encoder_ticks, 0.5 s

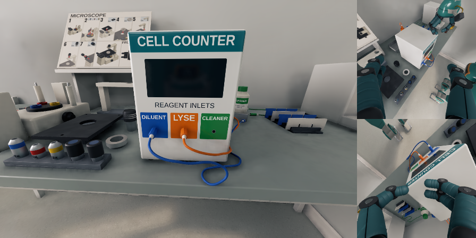R joints 135 48 -72 97 115 -102 30, 431 -30 319, 4 -5 -100, 62 79 -1, 28, tips 0 -23 129, 12 22 131, -12 22 130. L joints 15 94 57 119 -51 75 -97, 381 260 415, 46 -67 -58, -82 -57 0, 126, tips 0 75 145, 12 -74 147, -12 -74 147. Torso joints 409. Base. Camera 192 5 199, 94 4 -33, 5 -100 0
3587,2594,1226,3150,3354,887,2390,28,0,-23,129,12,22,131,-12,22,130,2223,3115,2694,3407,1463,2900,944,126,0,75,145,12,-74,147,-12,-74,147,409,0,0,2048

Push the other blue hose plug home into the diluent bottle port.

3594,2600,1207,3085,3324,874,2393,28,0,-23,130,12,22,130,-12,22,130,2224,3116,2695,3406,1463,2901,945,126,0,75,145,12,-74,147,-12,-74,147,408,0,0,2048
